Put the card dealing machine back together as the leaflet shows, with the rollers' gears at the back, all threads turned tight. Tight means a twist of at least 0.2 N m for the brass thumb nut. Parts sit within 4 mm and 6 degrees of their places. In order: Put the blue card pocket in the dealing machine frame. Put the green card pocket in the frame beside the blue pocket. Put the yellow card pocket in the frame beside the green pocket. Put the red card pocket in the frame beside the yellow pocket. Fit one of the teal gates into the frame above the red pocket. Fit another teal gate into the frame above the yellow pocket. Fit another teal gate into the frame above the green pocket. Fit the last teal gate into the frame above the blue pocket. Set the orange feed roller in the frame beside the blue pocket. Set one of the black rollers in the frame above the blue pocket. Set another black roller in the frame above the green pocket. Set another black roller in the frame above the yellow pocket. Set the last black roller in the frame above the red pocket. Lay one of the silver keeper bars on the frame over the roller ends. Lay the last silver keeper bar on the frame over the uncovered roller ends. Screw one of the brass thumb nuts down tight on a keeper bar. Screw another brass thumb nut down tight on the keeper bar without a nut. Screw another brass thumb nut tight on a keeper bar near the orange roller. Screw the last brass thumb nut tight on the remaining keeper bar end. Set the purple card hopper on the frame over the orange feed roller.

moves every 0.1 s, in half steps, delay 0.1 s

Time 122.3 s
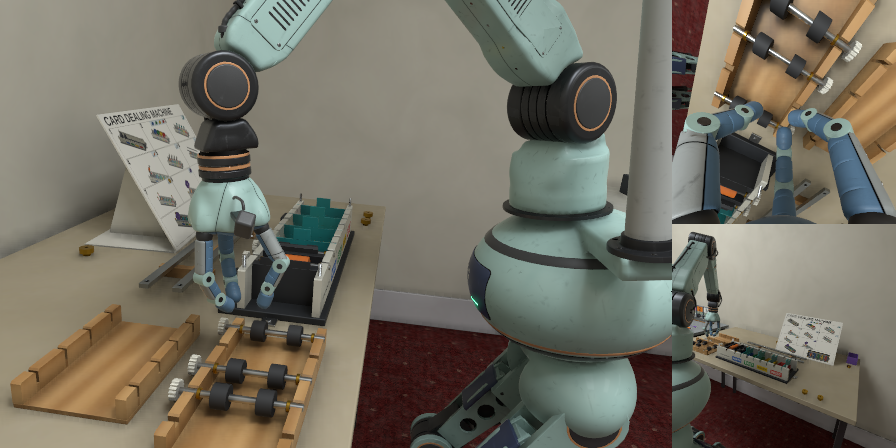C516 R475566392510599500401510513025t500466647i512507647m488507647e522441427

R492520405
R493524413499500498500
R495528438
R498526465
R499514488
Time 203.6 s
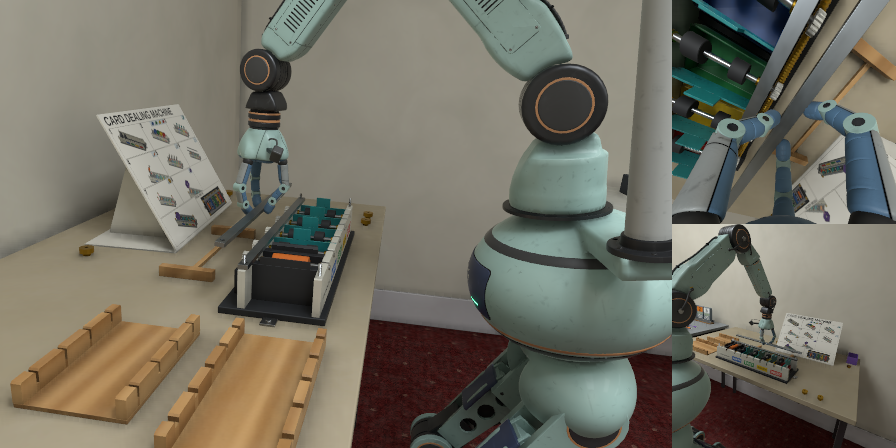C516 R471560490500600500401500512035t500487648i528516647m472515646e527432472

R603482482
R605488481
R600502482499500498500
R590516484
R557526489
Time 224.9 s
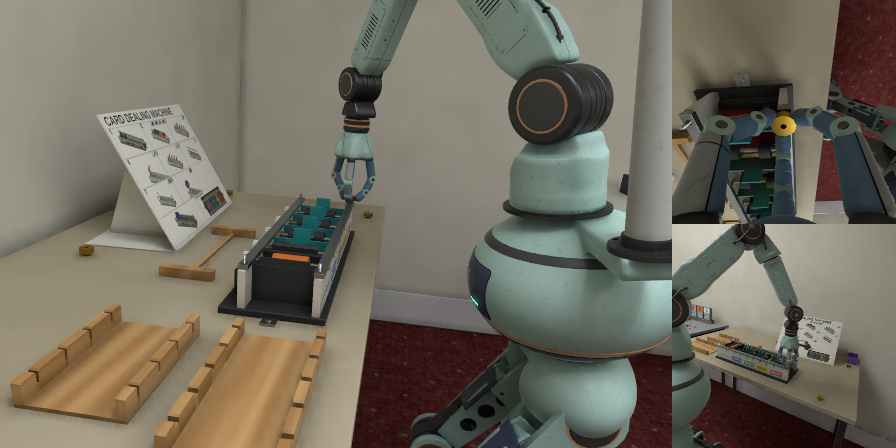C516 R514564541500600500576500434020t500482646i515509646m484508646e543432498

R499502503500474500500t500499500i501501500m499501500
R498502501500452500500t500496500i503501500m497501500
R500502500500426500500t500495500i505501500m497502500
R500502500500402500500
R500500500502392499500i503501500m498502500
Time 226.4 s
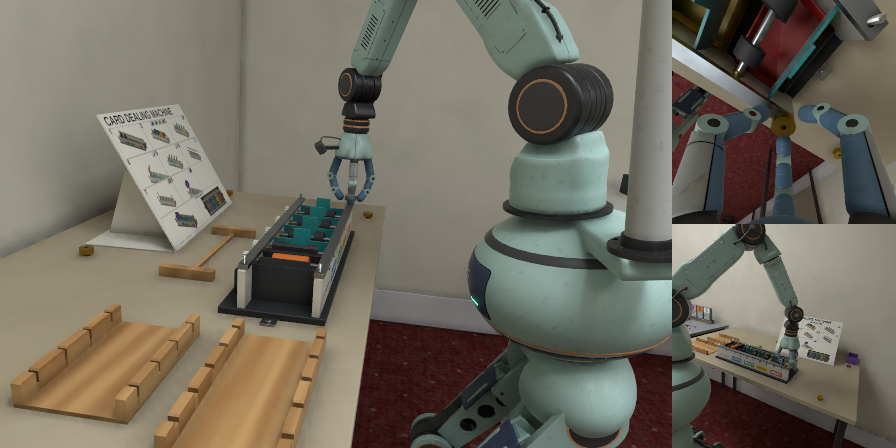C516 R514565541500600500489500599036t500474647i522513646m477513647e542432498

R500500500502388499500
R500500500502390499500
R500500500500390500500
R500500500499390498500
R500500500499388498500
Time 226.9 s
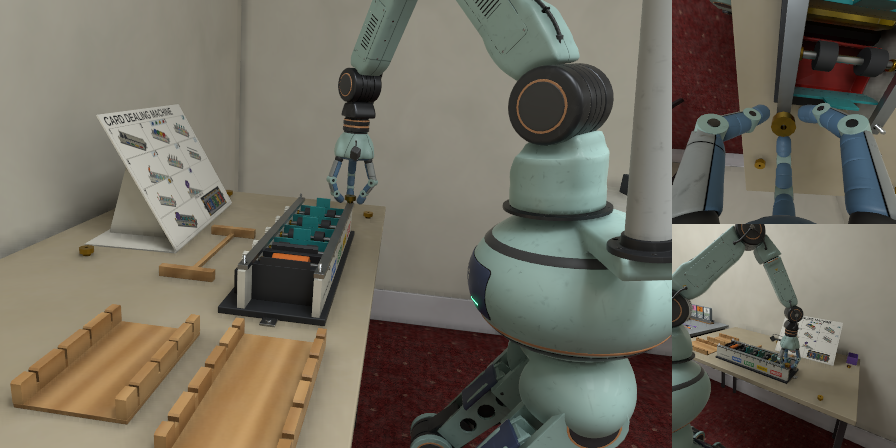C516 R513565541500600500409500542036t500474647i522513646m477513647e542432498

R500500500500390500500
R500500500500390500500
R500500500502388499500
R500500500502388499500
R500500500500390500500
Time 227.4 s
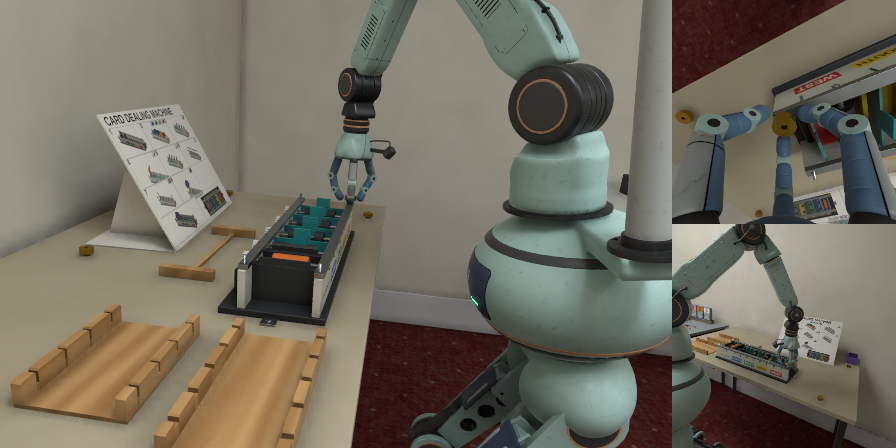C516 R514565541500600500418500443036t500474647i522513646m477513647e542432498

R500500500500390500500
R500500500500390500500
R500500500500394500500
R500498500502418499500
R502496499502448499500
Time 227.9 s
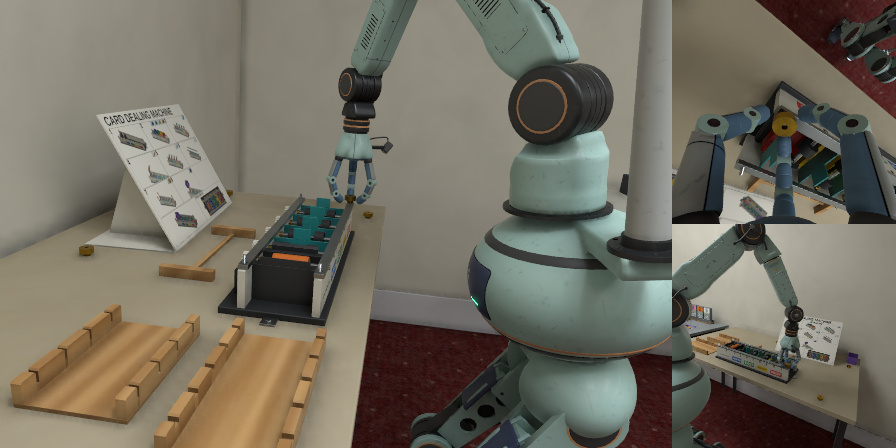C516 R513565541500600500496500400036t500474647i522513646m477513647e542432498

R502496499500476500500
hold
R498500501500500500500
hold
R500500500t500506500i497498501m505497500
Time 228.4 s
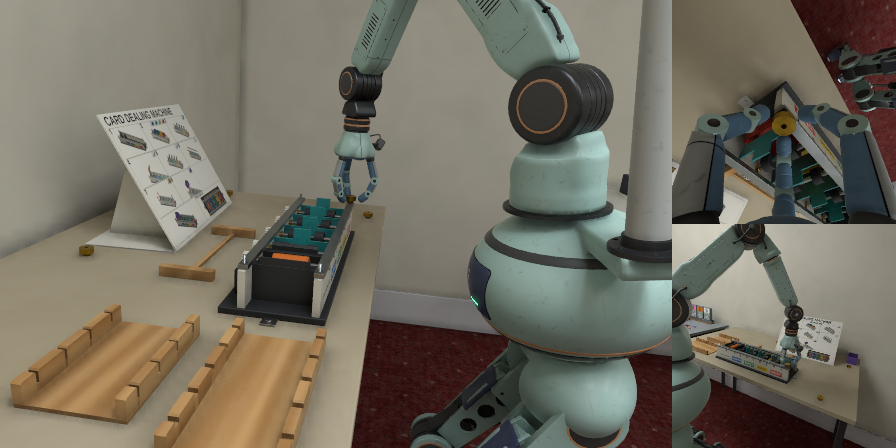C516 R514564541500600500528500404036t500474647i522513646m477513647e543431498

R500500500
R500500500499502498500t500506500i496498501m505497500
R500500500499506498500t500504500i495497500m505498500
R498500501500508500500t500503499i496497498m504498498
R500500500500516500500t500507497i491495496m509495496
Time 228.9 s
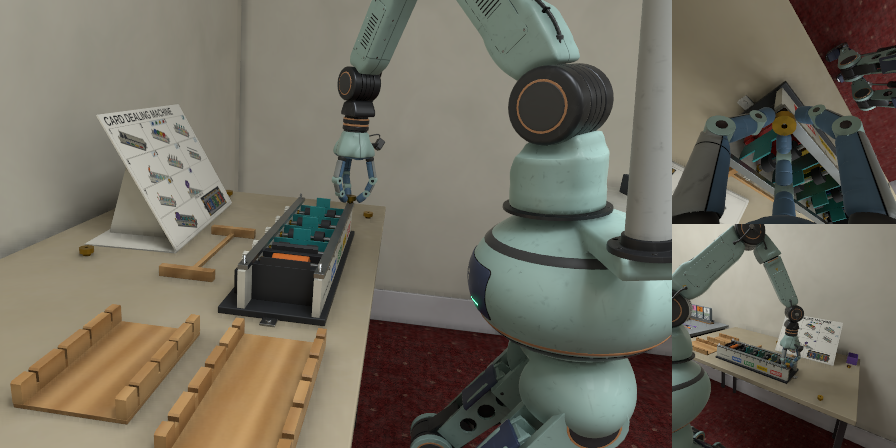C516 R514564541501600500526500404025t500481647i518511647m482510647e543432498

R500500500500526500500t500509496i489494494m511493494
R500500500500548500500t500508496m510493495
R500500500501570502500
R500500500501590502500
R500500500500600500500t500508496i489495494m510492494
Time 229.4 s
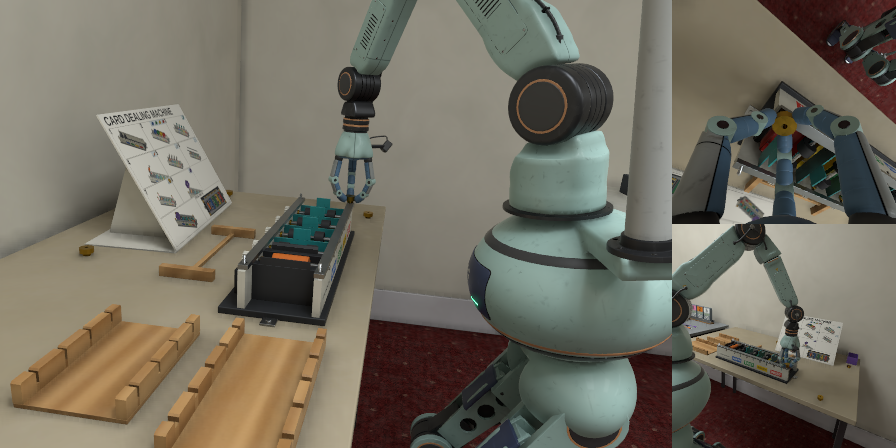C516 R514564541500600500490500400021t500482646i517509646m484510646e543432498

R498500501500604500500t500509496i488495494m511492494
R498498501500606500500i487494494
R500498500500606500500t500511495i485493493m512491493
R500498500500606500500m513491493
R498498501500604500500
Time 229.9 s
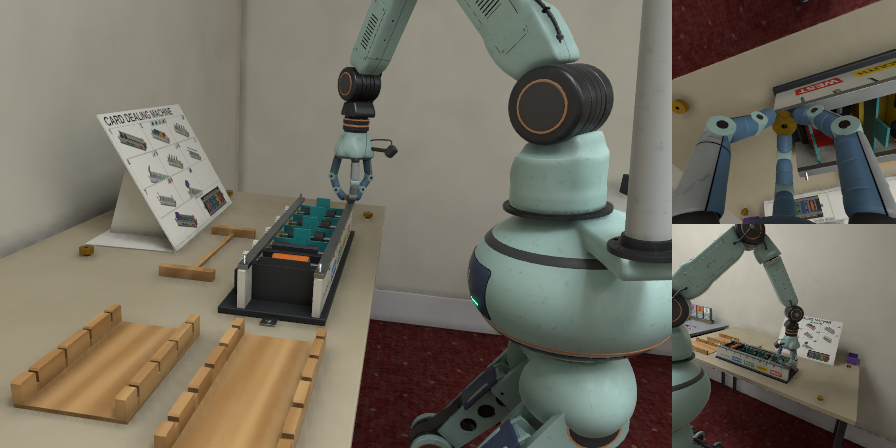C516 R514564541501600500413501451021t500482646i517509646m485509646e542432498

R498498501501604502500i486494493
R498498501501606502500
R498498501500606500500
R498498501500608500500t500511495m512491493
R498498501501606502500
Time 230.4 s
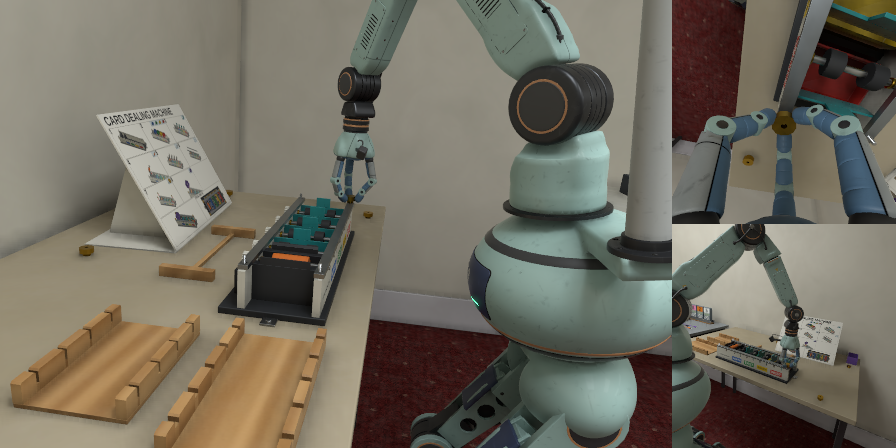C516 R514564541501600500407501536021t500482646i517509646m485509646e542432498

R498498501501606502500
R498498501501606502500
R498498501500606500500
R498498501500606500500i487495494m512491493
R498498501501606502500
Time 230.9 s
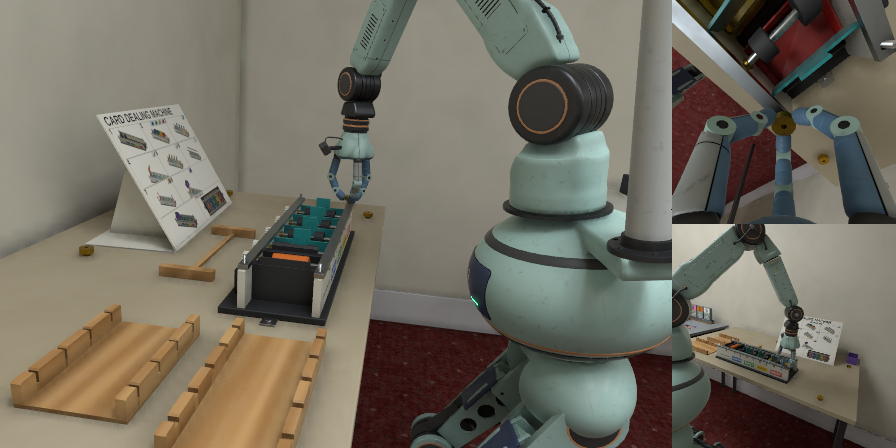C516 R514564541501600500489500599021t500482646i516509646m484509646e542432498

R500498500501606502500
R500498500501606502500
R500498500500606500500
R500498500500606500500
R500498500500606500500
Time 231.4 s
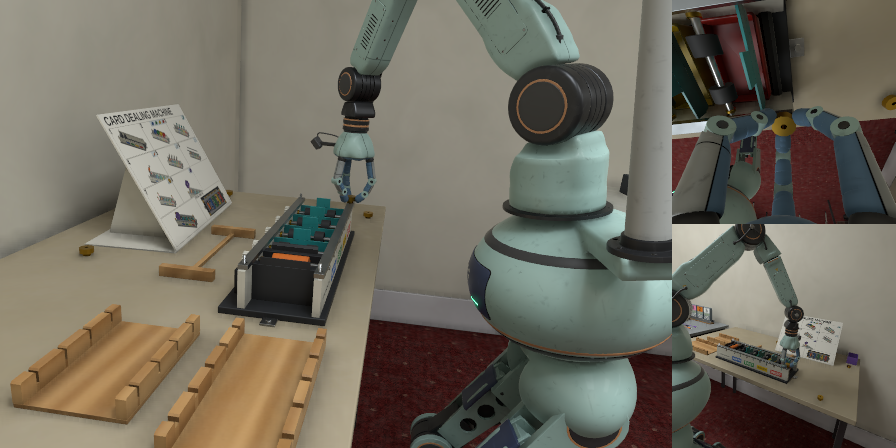C516 R513564541500600500576500565021t500482646i516510646m483508646e542432498

R500498500500606500500i489493494
R500498500500608500500
R500498500501606502500
R498498501501602502500
R498498501500584500500
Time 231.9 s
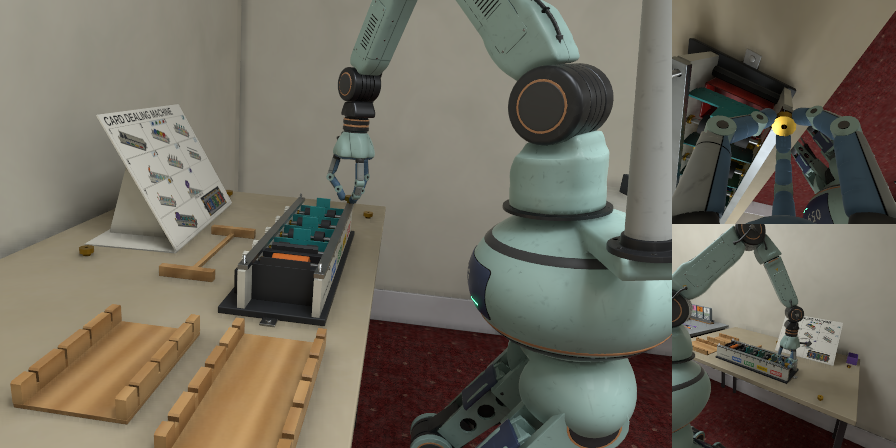C516 R514564541500600500596500472021t500482646i516509646m484509646e543432498

R500498500500562500500
R500498500500534500500
hold
Rt500506498i493497497m509494496
hold
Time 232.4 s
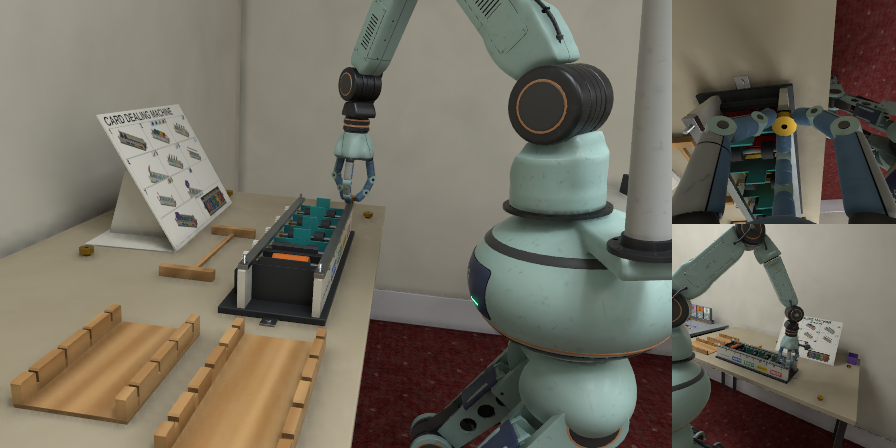C516 R514565541500600500572500431021t500482646i516509646m484509646e543432498

Rt500505498i494497498m507495497
Rt500502499i498499499m502498499
R500498500500494500500t500499500i501500500m499500500
R500498500500476500500t500497500i502501500m497501500
R500500500502454499500t500495499i504502499m496502499
R499500498502424499500t500494500i504502500m496503500
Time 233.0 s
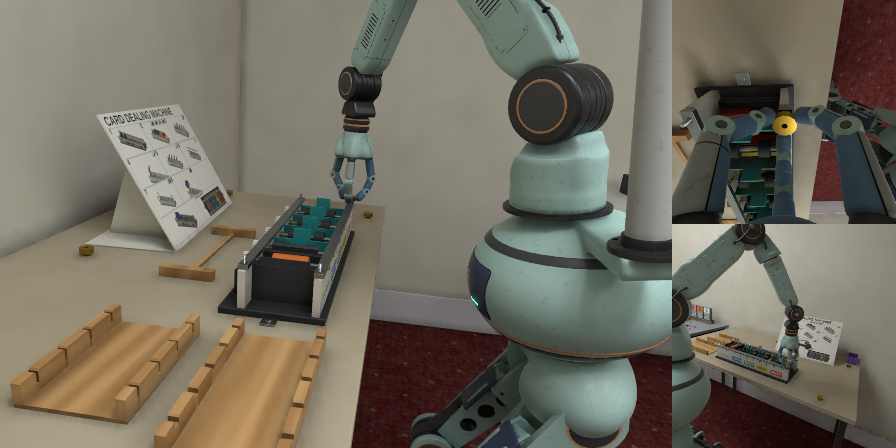C516 R513564541500600500581500441026t500480647i518511647m481510647e543432498

R499500498499402498500t500496500m497502500
R500500500499392498500
R501500502500388500500
R500500500500386500500
R500500500500388500500
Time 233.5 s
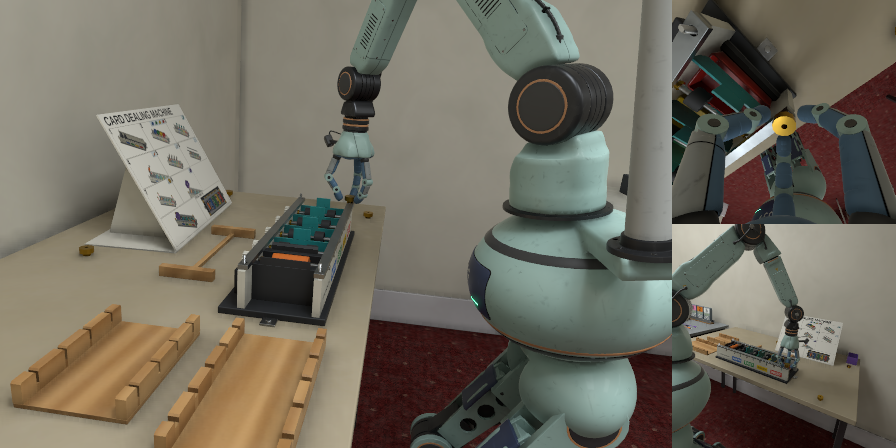C516 R513564541500600500598500520034t500475646i522513647m478512647e542432498

R500500500500388500500
R500500500499390498500
R500500500499390498500
R500500500500388500500
R500500500500388500500
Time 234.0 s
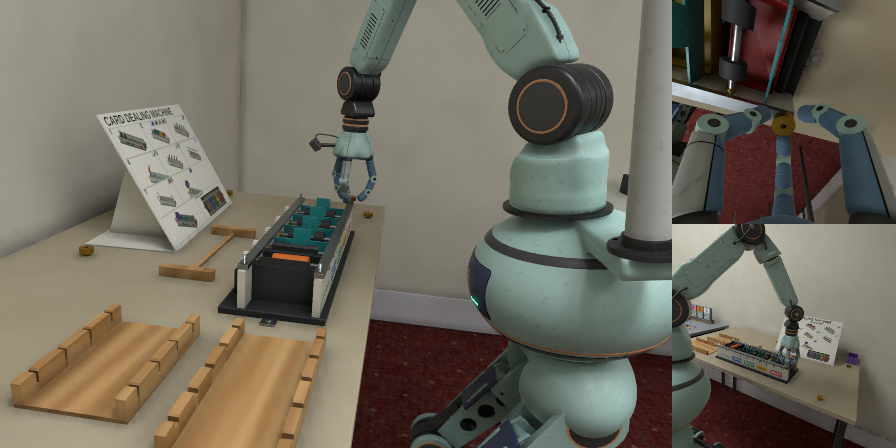C516 R513564541501600500523500597034t500475646i522513647m478512647e542432498

R500500500500388500500
R500500500499388498500
R500500500499390498500
R500502500500390500500
R500500500500388500500
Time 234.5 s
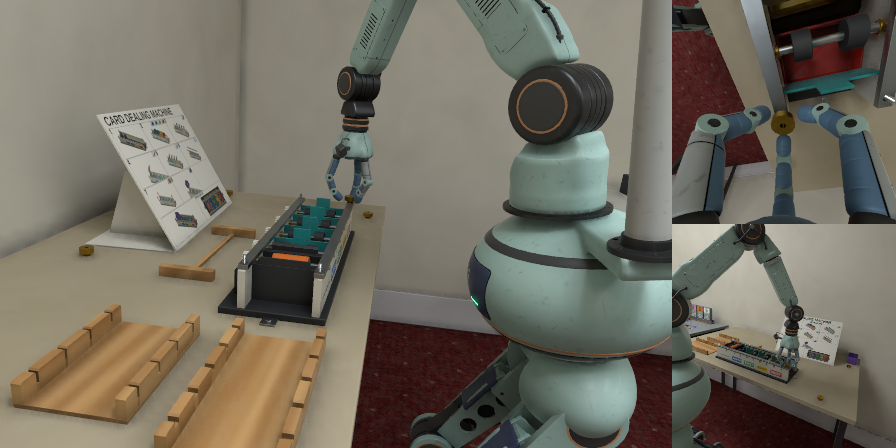C516 R513564541501600500428500569034t500475646i522513647m478512647e542432498

R500500500500388500500
R500500500500388500500
R500500500499390498500
R500500500499388498500
R500500500500388500500
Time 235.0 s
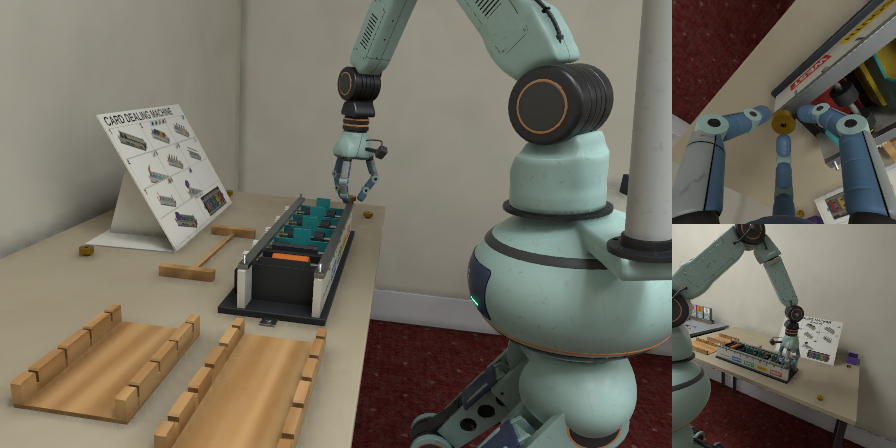C516 R513564541501600500404500473034t500475646i522513647m478512647e542432498

R500500500500388500500
R500500500500388500500
R500500500500390500500
R500500500500388500500
R500500500500392500500
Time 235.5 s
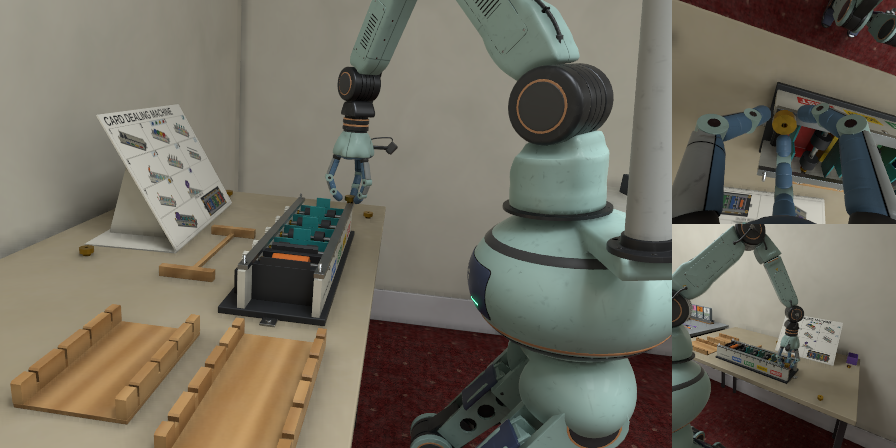C516 R513564541500600500474500403034t500475646i522513647m478512647e542432498

R500500500500418500500
R500502500500450500500
R500502500500476500500
R500500500500492500500
hold
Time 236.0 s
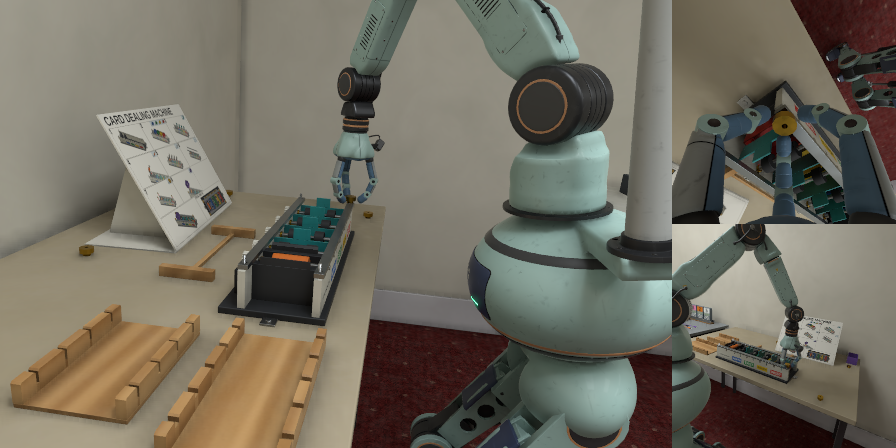C516 R513565541501600499528499404034t500475646i522513647m478512647e542432498

hold
R500500500501502502500t500504500i496498500m505498500
hold
R502500499500504500500t500504500i496498500m505498500
R502500499500508500500t500504500i496497500m504498500
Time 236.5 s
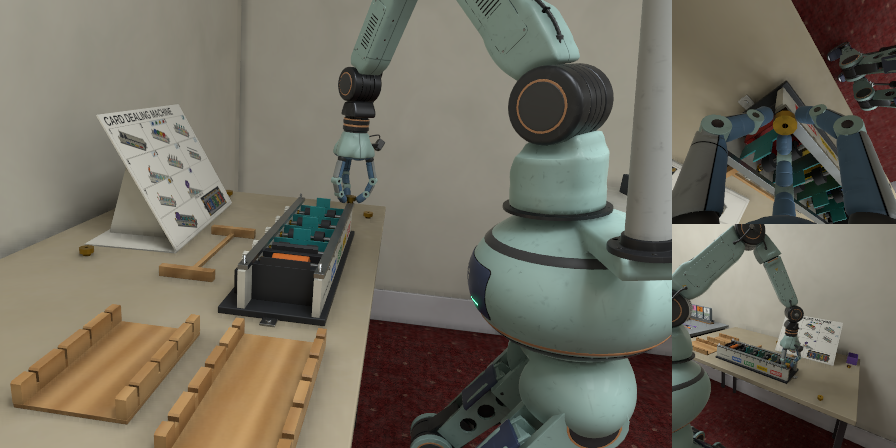C516 R513564541500600500527500404027t500478646i519511647m482511647e543432498

R500500500500516500500t500503499i496497498m504497498
R500500500500528500500t500509496i488493494m512493494
R500500500500550500500t500514493i481490489m519489489
R500500500500570500500t500514493m518489489
R500500500500588500500
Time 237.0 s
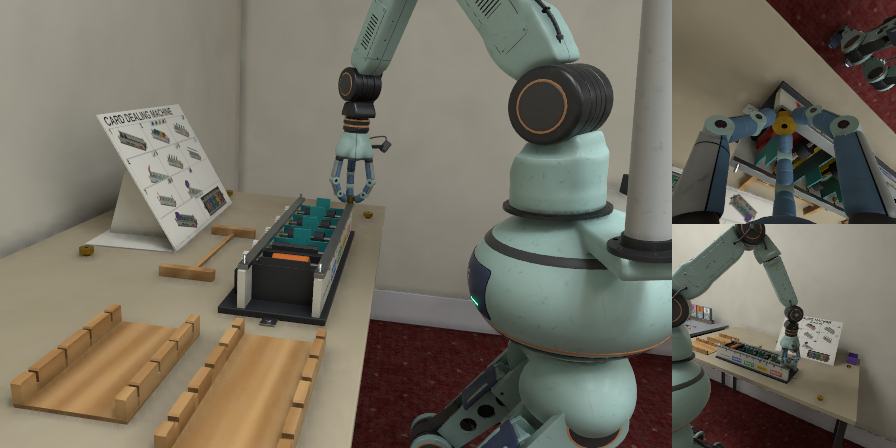C516 R513565541500600500497500400020t500482645i517508646m485510646e543432498

R500498500500600500500m516488490
R500498500498604501500i481493490
R500498500499604503500i480493490
R500498500500606500500
R500498500500606500500
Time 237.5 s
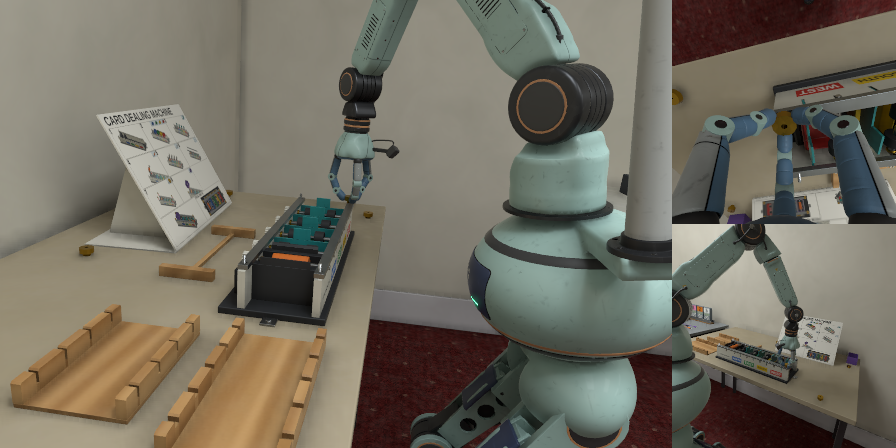C516 R514565541499600500418500442020t500482645i516508646m485509646e543432498

R500498500500606500500
R500498500500606500500
R498498501498606501500
R498498501499606503500
R500498500501604502500i481494490
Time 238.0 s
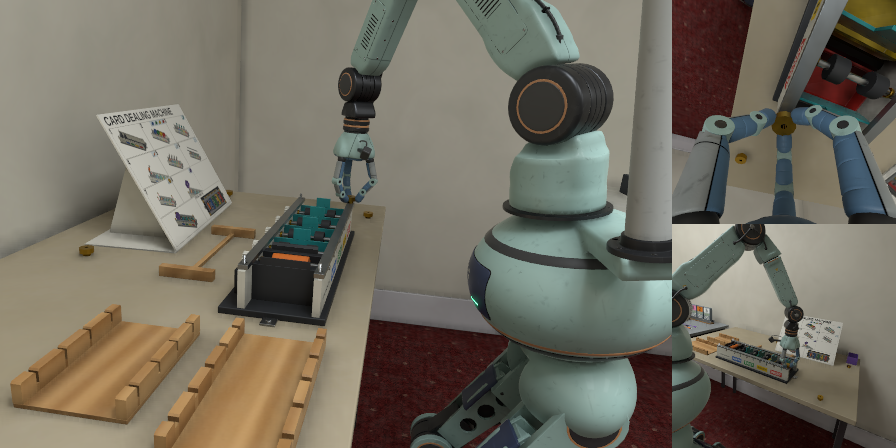C516 R514565541500600500407500537020t500482645i516508646m485509646e542432498

R500498500500604500500
R498498501498606501500
R500498500498606501500
R500498500500606500500
R500498500500606500500
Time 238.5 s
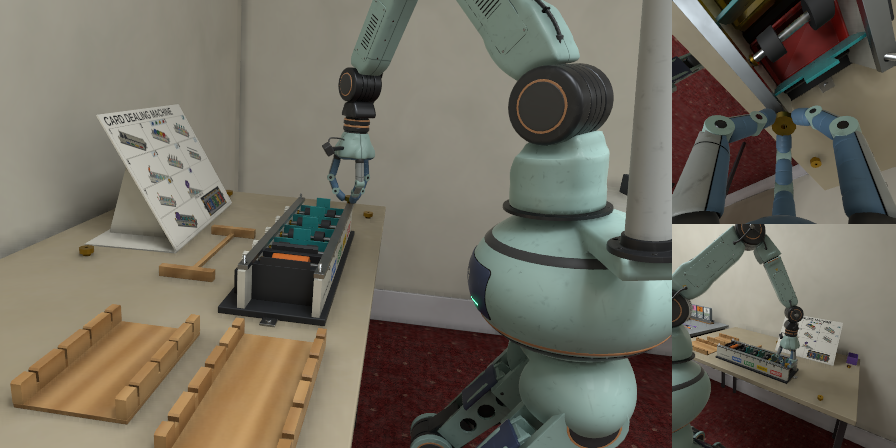C516 R514565541500600500479500598020t500482645i516508646m485509646e543432498

R500498500501604502500
R500498500501606502500
R500498500500606500500
R500498500498604501500
R500498500499606503500
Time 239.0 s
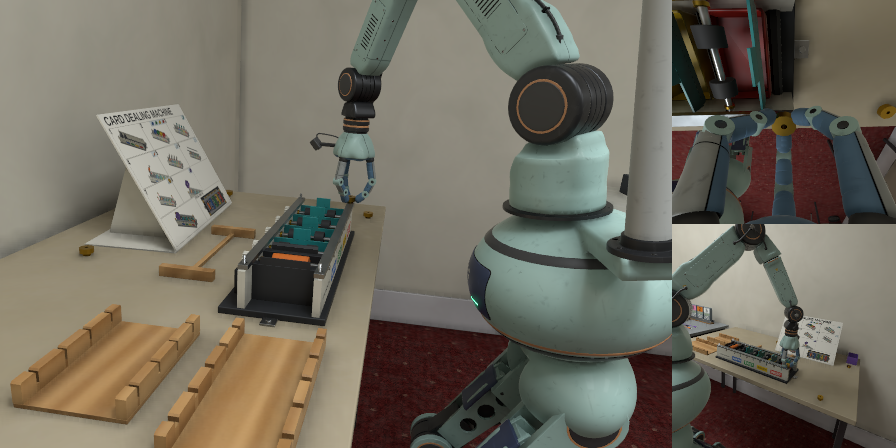C516 R513565541500600500570500572020t500482645i516509646m484509646e542432498

R500498500501604502500
R500498500500604500500
R500498500500606500500
R500498500500606500500
R500498500500602500500
